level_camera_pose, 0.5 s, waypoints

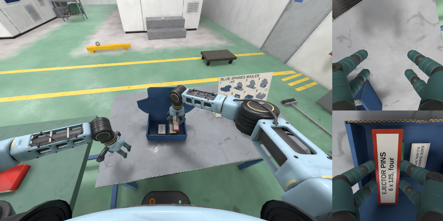R 62 579 402, 0 100 -1, -100 0 0, 34, tips 19 -25 131, 19 26 131, -19 26 131, -19 -25 131. L -240 581 210, 0 100 0, -95 0 32, 62, tips 19 39 131, 19 -39 131, -19 -39 131, -19 39 131. Base. Head 0 50. Camera 702, 0 77 64, 100 0 0
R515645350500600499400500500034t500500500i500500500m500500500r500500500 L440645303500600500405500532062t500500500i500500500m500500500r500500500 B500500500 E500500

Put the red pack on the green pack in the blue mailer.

R512645351500600500400500500020t500510497i500485495m500486496r500515496 L440645303500600500405500532061t500501500i500499500r500501500 B501500501
